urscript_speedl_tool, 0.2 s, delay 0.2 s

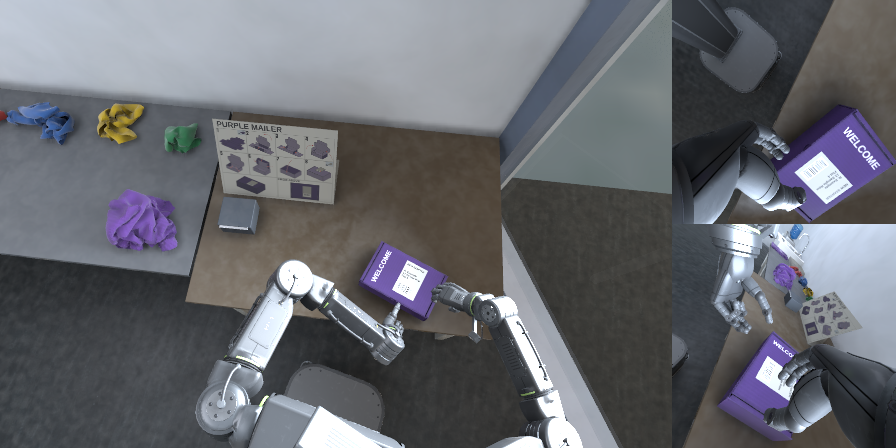R 308 1176 191, 0 100 1, -82 0 57, 37, tips 12 14 104, 18 64 105, 3 65 105, -10 64 102, -23 67 92. L 168 1206 173, 43 42 80, 18 -91 38, 45, tips 13 -11 105, 20 -68 105, 5 -68 105, -8 -34 55, -17 -33 50. Base. Camera 1374, -1 94 35, 100 1 0

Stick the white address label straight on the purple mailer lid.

speedl(in_tool([0.001, -0.014, -0.012, 0.00, 0.00, 0.00]), a=5) # right
rq_move(112) # right
set_thumb([0.000, 0.000, 0.000]) # right
set_index([0.000, 0.000, 0.000]) # right
set_middle([0.000, 0.000, 0.000]) # right
set_ring([0.000, 0.000, 0.000]) # right
set_little([0.000, 0.000, 0.000]) # right
speedl(in_tool([0.000, 0.000, 0.000, 0.00, 0.00, 0.00]), a=5) # left
rq_move(113) # left
set_thumb([0.000, 0.000, 0.000]) # left
set_index([0.000, 0.000, 0.000]) # left
set_middle([0.000, 0.000, 0.000]) # left
set_ring([0.000, 0.000, 0.000]) # left
set_little([0.000, 0.000, 0.000]) # left
set_base([0.000, 0.000, 0.00])
